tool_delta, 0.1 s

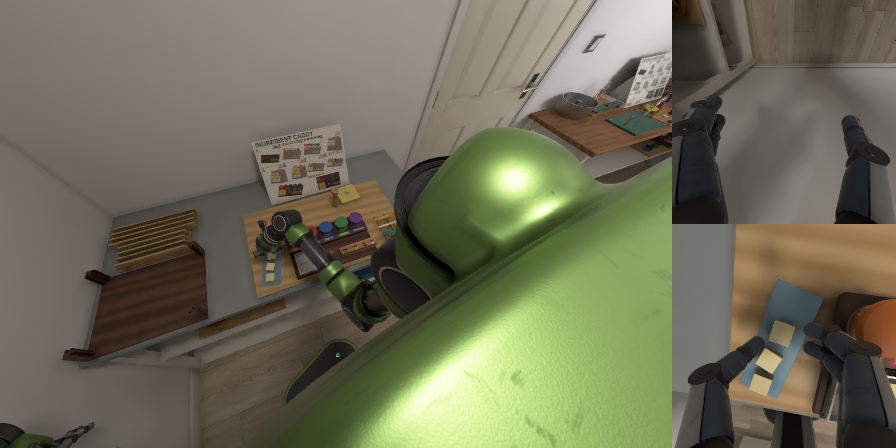R -258 792 421, -20 96 21, 83 5 56, 42, tips 0 -30 145, 12 29 147, -12 29 146. L -639 787 -178, -14 99 2, 25 6 -97, 126, tips 0 75 145, 12 -74 147, -12 -74 147. Base. Head -45 55. Camera 871, 0 82 57, 100 0 0

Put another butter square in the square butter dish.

R500495510493479536500t500500500i500500500m500500500 L500500500
